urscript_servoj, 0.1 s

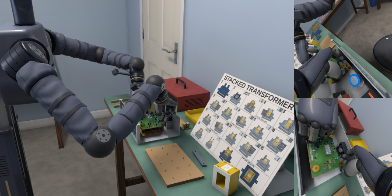R joints 40 33 -43 102 55 -72 -5, 544 -110 892, 0 -1 -100, 65 76 -1, 8, tips 12 35 123, 24 59 124, 7 58 124, -9 40 60, -21 39 54. L joints 65 31 -78 99 91 -63 -41, 449 8 892, 0 1 -100, 19 98 1, 8, tips 17 -35 123, 24 -59 125, 5 -58 124, -10 -40 59, -21 -39 54. Torso joints 707. Base. Camera 244 -1077 1397, 22 90 -37, 97 -24 -2
servoj([0.7044, 0.5809, -0.7446, 1.7763, 0.9513, -1.2613, -0.0789]) # right
rq_move(233) # right
set_thumb([0.012, 0.035, 0.123]) # right
set_index([0.024, 0.059, 0.124]) # right
set_middle([0.007, 0.058, 0.124]) # right
set_ring([-0.009, 0.040, 0.060]) # right
set_little([-0.021, 0.039, 0.054]) # right
servoj([1.1310, 0.5486, -1.3638, 1.7330, 1.5939, -1.0920, -0.7117]) # left
rq_move(233) # left
set_thumb([0.017, -0.035, 0.123]) # left
set_index([0.024, -0.059, 0.125]) # left
set_middle([0.005, -0.058, 0.124]) # left
set_ring([-0.010, -0.040, 0.059]) # left
set_little([-0.021, -0.039, 0.054]) # left
set_torso([0.707])
set_base([0.000, 0.000, 0.0000])

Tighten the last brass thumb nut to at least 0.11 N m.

servoj([0.6379, 0.5186, -0.7323, 1.8890, 0.5928, -1.3770, 0.4004]) # right
rq_move(255) # right
set_thumb([0.019, 0.054, 0.117]) # right
set_index([0.022, 0.052, 0.122]) # right
set_middle([0.006, 0.053, 0.121]) # right
set_ring([-0.010, 0.040, 0.058]) # right
set_little([-0.021, 0.040, 0.052]) # right
servoj([1.1614, 0.4401, -1.3543, 1.5505, 1.7884, -1.3188, -1.1778]) # left
rq_move(255) # left
set_thumb([0.016, -0.052, 0.117]) # left
set_index([0.022, -0.050, 0.122]) # left
set_middle([0.005, -0.052, 0.121]) # left
set_ring([-0.010, -0.040, 0.058]) # left
set_little([-0.021, -0.040, 0.052]) # left
set_base([0.000, 0.000, 0.0002])
